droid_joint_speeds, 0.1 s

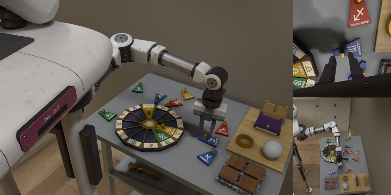R joints 3 103 94 101 77 84 -100, 538 -411 930, 0 1 -100, -6 -100 -1, 27. Torso joints 624. Base. Camera -270 -455 1609, 78 27 -57, 34 -94 1

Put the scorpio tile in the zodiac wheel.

[0.03, -0.11, 0.14, 0.02, 0.14, -0.12, -0.03, 0.75, -0.001, 0.000, 0.000, 0.00]
